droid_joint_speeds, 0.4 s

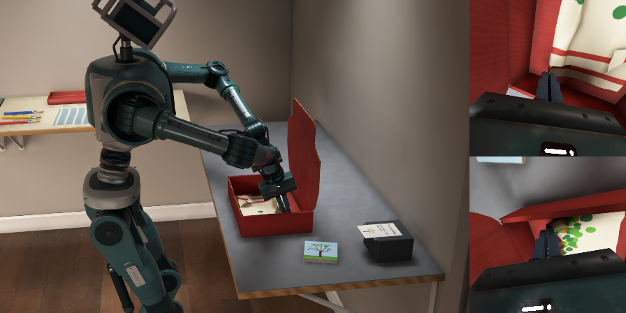R joints 77 28 -108 92 -123 61 -14, 507 -104 62, 32 2 -95, -95 -3 -32, 4. L joints 81 29 -114 94 58 -59 -9, 507 126 60, 33 2 -95, -95 -2 -33, 3. Torso joints 454. Base. Camera 122 -1897 996, 11 92 -38, 99 -12 -1

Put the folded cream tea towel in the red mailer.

[-0.18, -0.12, -0.06, -0.27, -0.39, -0.21, 0.16, 0.95, -0.17, -0.11, -0.10, -0.25, -0.41, 0.23, 0.22, 0.95, 0.002, 0.000, 0.000, 0.000]
